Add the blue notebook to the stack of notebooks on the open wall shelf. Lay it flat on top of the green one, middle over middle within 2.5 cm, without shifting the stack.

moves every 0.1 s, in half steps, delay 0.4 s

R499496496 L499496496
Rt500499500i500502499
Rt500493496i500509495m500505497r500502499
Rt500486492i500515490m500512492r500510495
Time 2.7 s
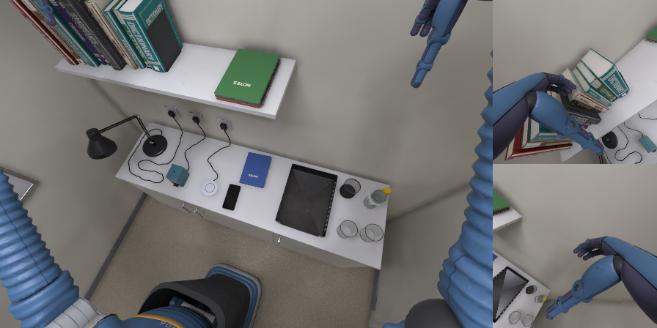C564 R572574342500600500534500594116t515473639i523611642m506611642r489611637e563603228 L381569408500600500466500406116t515527639i523389642m506389642r490388637e318598313

Rt500480486i500517488m500518488r500515490
Rt500486488i500514489m500513490r500516488
Ri500510492m500512491
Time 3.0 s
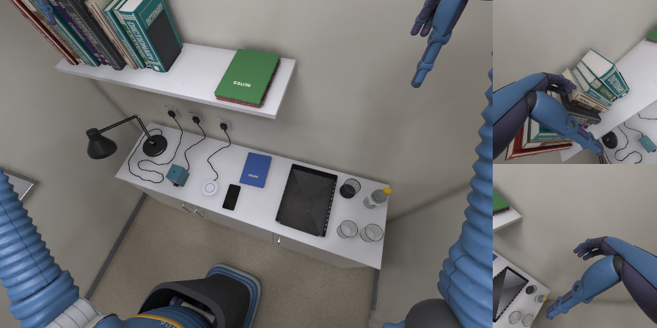C564 R572574342500600500534500594116t515472638i523614641m506612641r489612637e563603228 L381569408500600500466500406116t515527639i523389642m506389642r490388637e318598313

Rt500497496i500505496r500509493
Rr500506495
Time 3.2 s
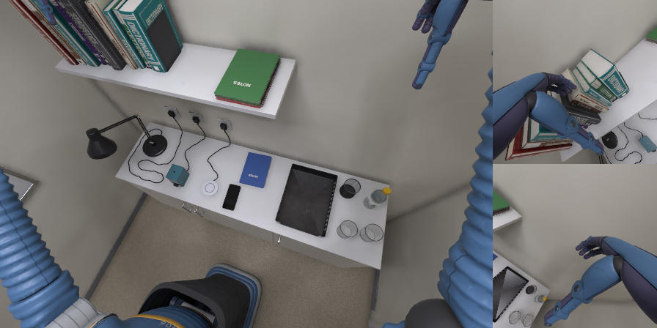C564 R572574342500600500534500594116t515456628i523628631m506626632r489624630e563603228 L381569408500600500466500406116t515527639i523389642m506389642r490388637e318598313

Rr500504497
R493496487
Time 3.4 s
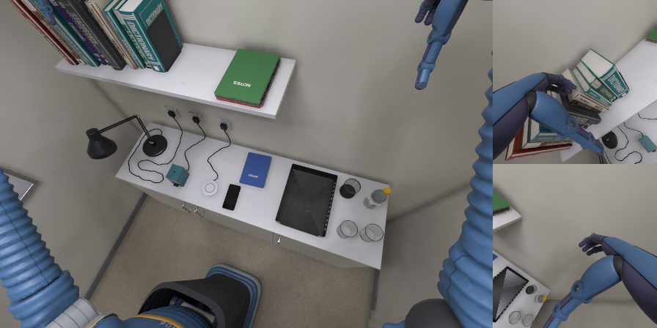C564 R572574342500600500534500594116t515452624i523633627m506630628r489630625e563603228 L381569408500600500466500406116t515527639i523389642m506389642r490388637e318598313

R485496475500498500500
R474494455500494500500
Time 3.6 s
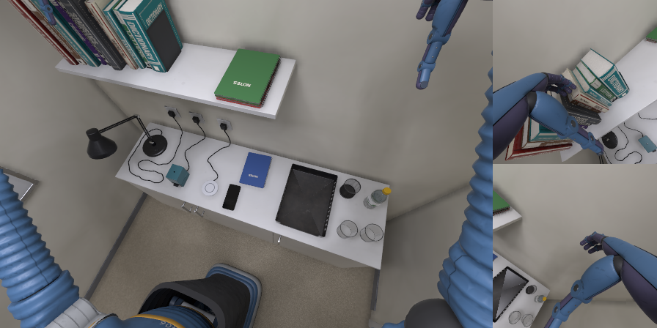C564 R572574342500600500534500594116t515451622i523635625m506634626r489634621e563603228 L381569408500600500466500406116t515527639i523389642m506389642r490388637e318598313

R461492436500492500500
R453492421500490500500e533512452
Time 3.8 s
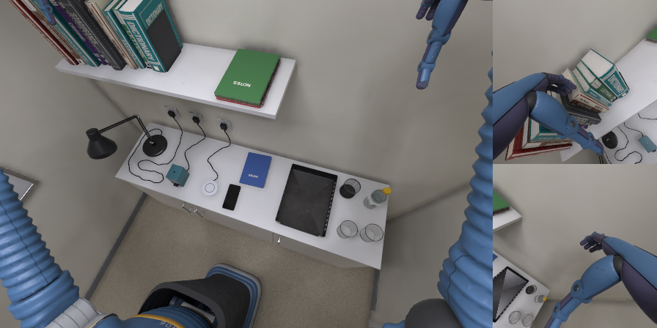C564 R572574341500600500534500594116t515451622i523635625m506635625r489636620e564603227 L381569408500600500466500406116t515527639i523389642m506389642r490388637e318598313

R444492411500490500500e532512448 L501496496
R438494406501488502500e532514448
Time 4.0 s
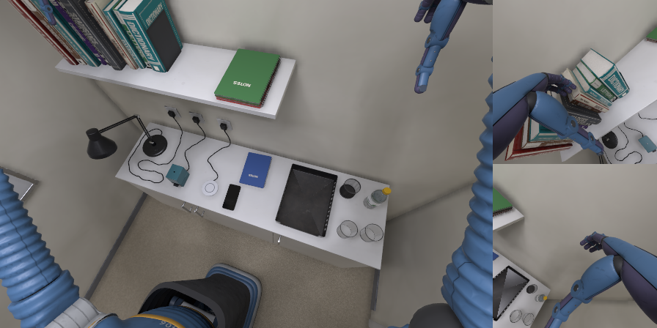C564 R569574337500600500533500595116t515451622i523635625m506635625r489636620e566604224 L381569408500600500466500406116t515527639i523389642m506389642r490388637e318598313

R437500407501486502500e531520451
R436520420499484502500e533528458 L498498499
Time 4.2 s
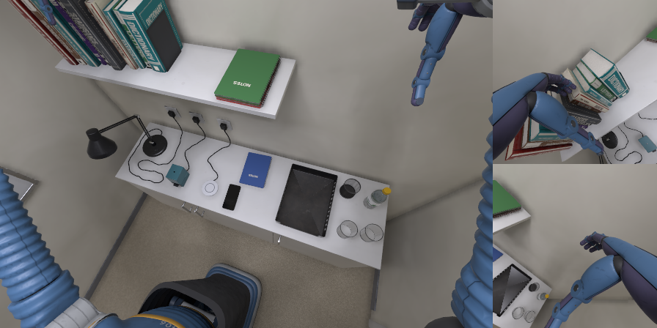C564 R564574329501600500529500596116t515451622i523635625m506635625r489636620e570605218 L381569408500600500466500406116t515527639i523389642m506389642r490388637e318598313

R434548437499482502500e537542466
R439572464498480501500e535548476
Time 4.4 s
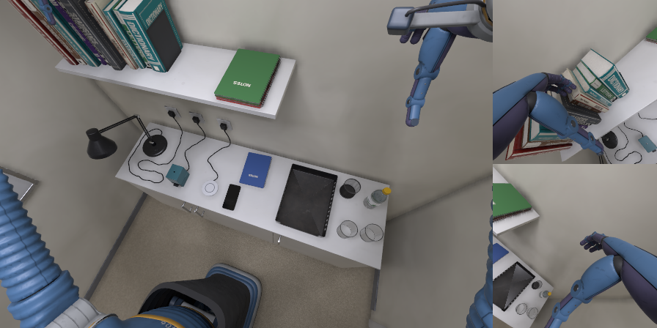C564 R558573319501600501525499597116t515451622i523635625m506635625r489636620e574607212 L381568408500600500466500406116t515527639i523389642m506389642r490388637e318598313

R449590488498480501500e533554485
R456598505499480502500e531556492
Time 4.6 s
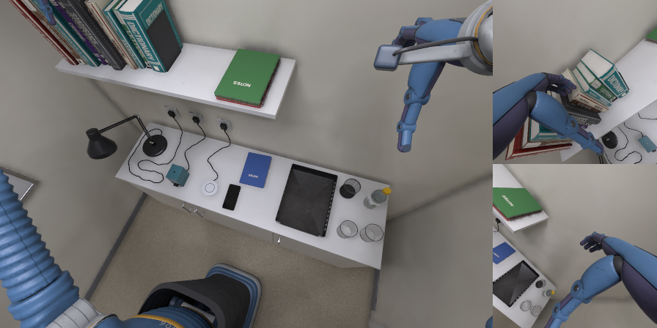C564 R549577309501600501518499598116t515451622i523635625m506635625r489636620e577609206 L381568408500600500466500406116t515527639i523389642m506389642r490388637e318598313

R459602511499480502500e528558497
R462602512499480502500e525556500
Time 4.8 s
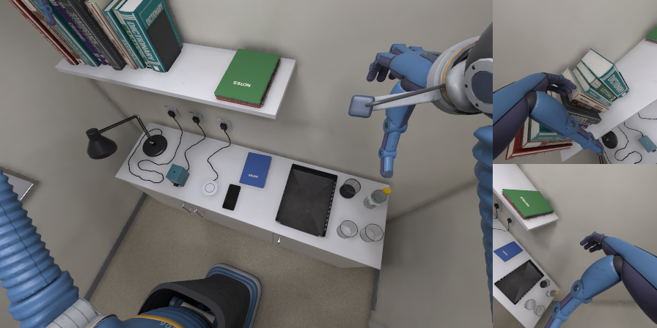C564 R544583306501600501513499599116t515451622i523635625m506635625r489636620e581614203 L381569408500600500466500406116t515527639i523389642m506389642r490388637e318598313

R461602510499480502500e522552498
R459598511501482502500
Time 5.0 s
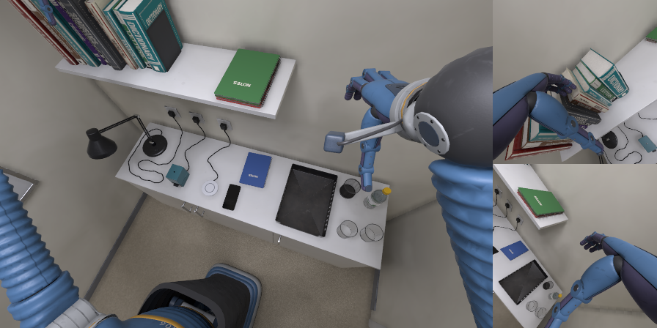C564 R540594307501600501505499600116t515451622i523635625m506635625r489636620e585620201 L381569408500600500466500406116t515527639i523389642m506389642r490388637e318598313

R461598510500482500500
R462600512500480500500
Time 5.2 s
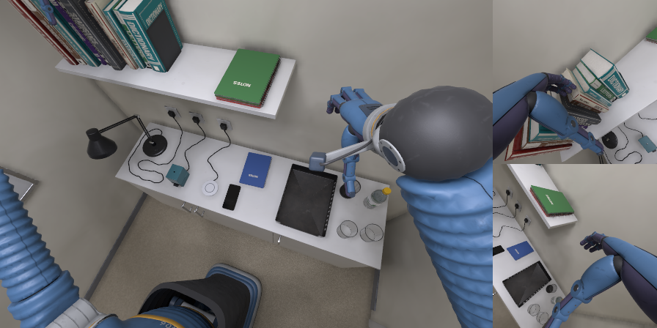C564 R535608309500600500496500600116t515451622i523635625m506635625r489636620e588626201 L381569408500600500466500406116t515527639i523389642m506389642r490388637e318598313

R462600512501480502500e513544503
R462600512501482502500e513542501
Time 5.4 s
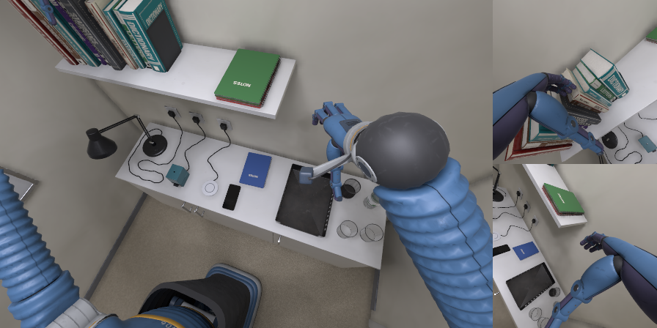C564 R532616309500600500491500600116t515451622i523635625m506635625r489636620e590631200 L381568408500600500466500406116t515527639i523389642m506389642r490388637e318598313

R462600512500482500500e510542508
R462600512500482500500e509544512
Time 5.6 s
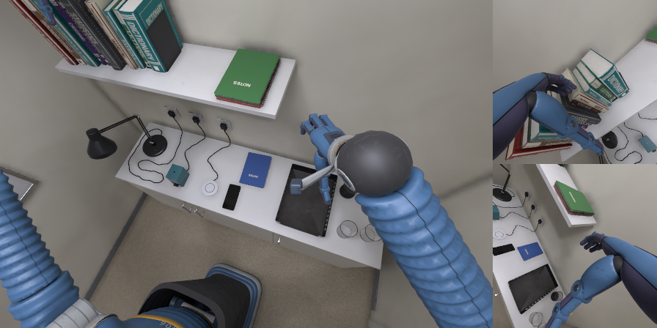C564 R528627311501600500484500599116t515451622i523635625m506635625r489636620e592636200 L381568408500600500466500406116t515527639i523389642m506389642r490388637e318598313

R461600510501482502500e507544513
R461598510501482502500e505540513
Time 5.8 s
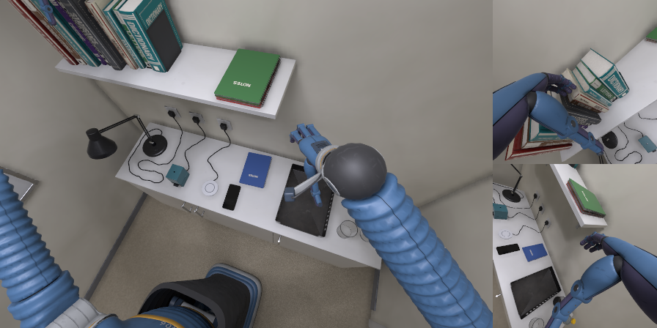C564 R524638312500600500477500597116t515451622i523635625m506635625r489636620e593640200 L381569408500600500466500406116t515527639i523389642m506389642r490388637e318598313

R462600512500482500500e505542517
R462600512500482500500e502540522
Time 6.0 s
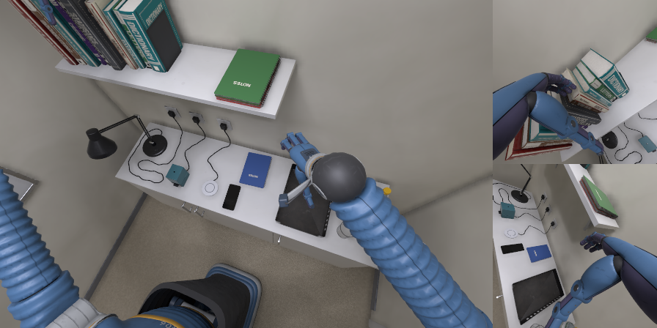C564 R520650314501600500470500595116t515451622i523635625m506635625r489636620e594645201 L381569408500600500466500406116t515527639i523389642m506389642r490388637e318598313

R462600512500480500500e502542522
R462598512501480502500e500544525
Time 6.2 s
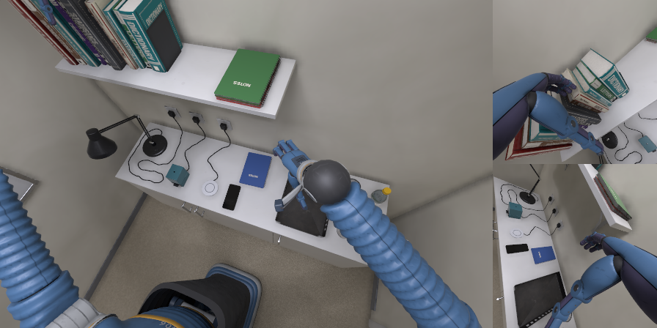C564 R516661315500600500464500593116t515451622i523635625m506635625r489636620e595649202 L381569408500600500466500406116t515527639i523389642m506389642r490388637e318598313

R463600516501482502500e497542530
R462596522500482500500
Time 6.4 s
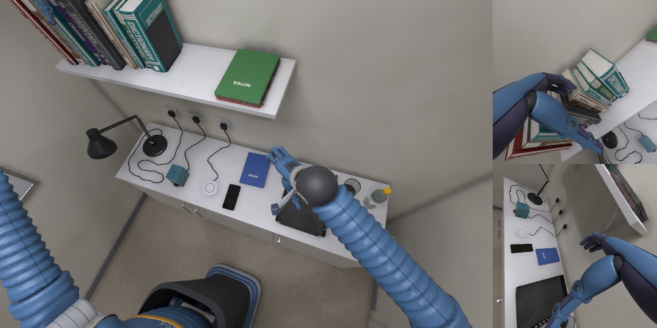C564 R512672317501600500457500590116t515451622i523635625m506635625r489636620e595653203 L381569408500600500466500406116t515527639i523389642m506389642r490388637e318598313

R463598526500480500500
R465596534501480502500
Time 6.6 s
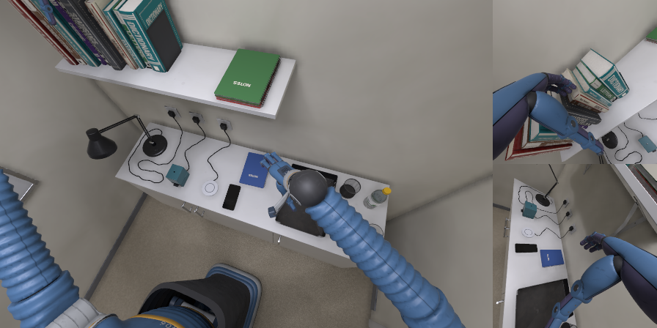C564 R508683318500600500451500587116t515451622i523635625m506635625r489636620e595658206 L381569408500600500466500406116t515527639i523389642m506389642r490388637e318598313

R469594539499480502500e485544553
R470590545498480501500e480536559
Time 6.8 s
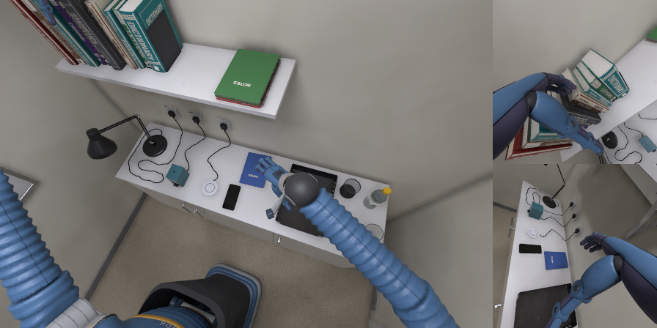C564 R504694321500600500445500583116t515451622i523635625m506635625r489636620e595662209 L381569408500600500466500406116t515527639i523389642m506389642r490388637e318598313

R470588553498480501500
R472584561499480502500
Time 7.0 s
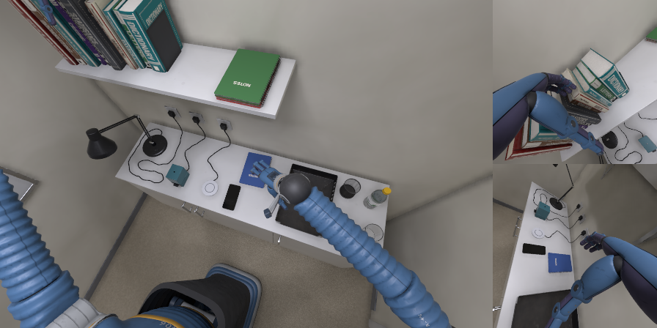C564 R500707326500600499437500578116t515451622i523635625m506635625r489636620e594667214 L381569408500600500466500406116t515527639i523389642m506389642r490388637e318598313

R475580564499480502500
R479576570499482502500e464546569
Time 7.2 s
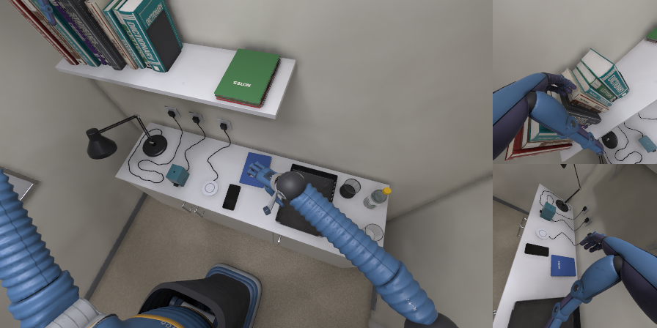C564 R497717331500600498431501573116t515451622i523635625m506635625r489636620e592670220 L381569408500600500466500406116t515527639i523389642m506389642r490388637e318598313

R480574573499482502500e456546576
R483572577499480502500e450550577
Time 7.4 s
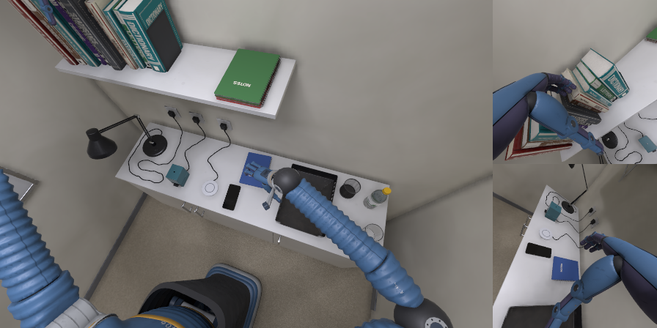C564 R494724336499600497427501569116t515451622i523635625m506635625r489636620e589676227 L381569408500600500466500406116t515527639i523389642m506389642r490388637e318598313

R483570577499480502500e445552576
R483572577499482502500e441552575
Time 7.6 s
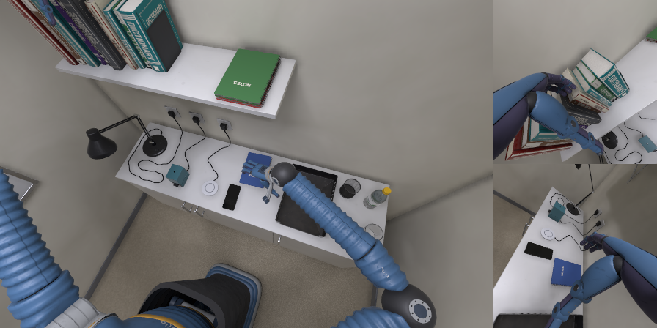C564 R492733344498600496423501563116t515451622i523635625m506635625r489636620e585680235 L381569408500600500466500406116t515527639i523389642m506389642r490388637e318598313

R485572576498484501500e437550574
R486574572498484501500e432552571
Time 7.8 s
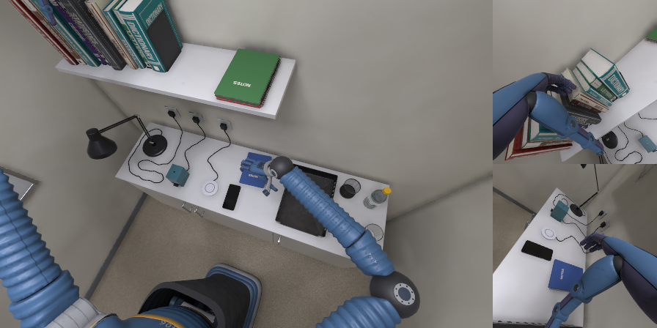C564 R490741352497600495418501557116t515451622i523635625m506635625r489636620e580685242 L381569408500600500466500406116t515527639i523389642m506389642r490388637e317598313

R487578569501482502500e428556566
R490582565501484502500e424558565
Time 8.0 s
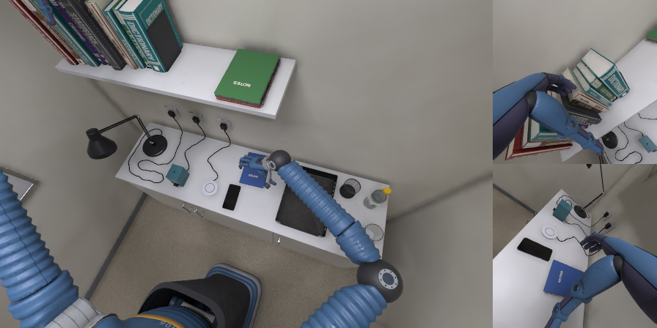C564 R488752363497600493413501550116t515451622i523635625m506635625r489636620e574691250 L380569408500600500466500406116t515527639i523389642m506389642r490388637e317598313

R491586562498486501500e419556560
R494588555498486501500e416556557
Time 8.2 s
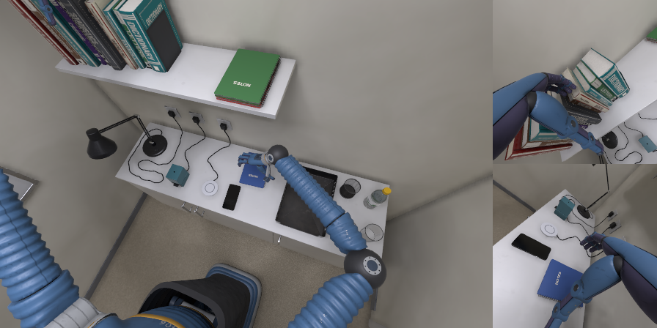C564 R486758369497600492411501546116t515451622i523635625m506635625r489636620e567696258 L380569408500600500466500406116t515527639i523389642m506389642r490388637e318598313

R497590550500486500500e414554551
R502588539500490500500e420550543
